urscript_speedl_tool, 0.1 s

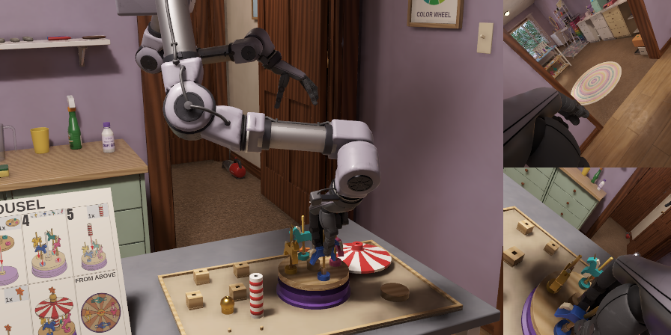R 137 482 1076, 1 100 1, -34 -1 94, 7, tips 15 36 124, 21 57 125, 5 57 125, -12 43 56, -28 40 51. L 131 302 1762, 7 100 0, -99 7 -7, 96, tips 15 12 123, 26 -105 124, 5 -106 125, -16 -106 122, -40 -102 103. Base. Camera 612, -1 28 96, 100 2 0

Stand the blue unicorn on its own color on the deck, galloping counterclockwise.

speedl(in_tool([0.002, -0.002, 0.020, 0.00, 0.00, 0.00]), a=5) # right
rq_move(255) # right
set_thumb([0.000, 0.000, 0.000]) # right
set_index([0.000, 0.000, 0.000]) # right
set_middle([0.000, 0.000, 0.000]) # right
set_ring([0.000, 0.000, 0.000]) # right
set_little([0.000, 0.000, 0.000]) # right
speedl(in_tool([0.000, 0.000, 0.000, 0.00, 0.00, 0.00]), a=5) # left
rq_move(0) # left
set_thumb([0.000, 0.000, 0.000]) # left
set_index([0.000, 0.000, 0.000]) # left
set_middle([0.000, 0.000, 0.000]) # left
set_ring([0.000, 0.000, 0.000]) # left
set_little([0.000, 0.000, 0.000]) # left
set_base([0.000, 0.000, 0.00])
